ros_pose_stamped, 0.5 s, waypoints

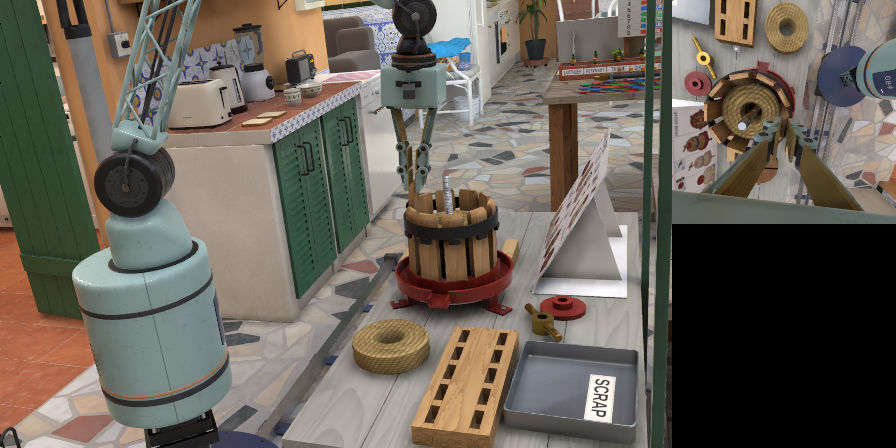R 586 -182 270, -7 6 -100, -76 64 9, 11. Base. Camera 13 -1497 690, 27 91 -33, 94 -32 -13
pose: {position: {x: 0.5863, y: -0.1815, z: 0.2699}, orientation: {x: 0.420, y: -0.907, z: -0.041, w: 0.019}}
gripper: {position: 0.0109}
base: {forward: 0.0000, left: 0.0000, turn_left: 0.000}

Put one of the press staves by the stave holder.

pose: {position: {x: 0.5735, y: -0.1703, z: 0.2933}, orientation: {x: 0.420, y: -0.908, z: -0.002, w: 0.002}}
gripper: {position: 0.0003}
base: {forward: 0.0003, left: -0.0001, turn_left: 0.001}
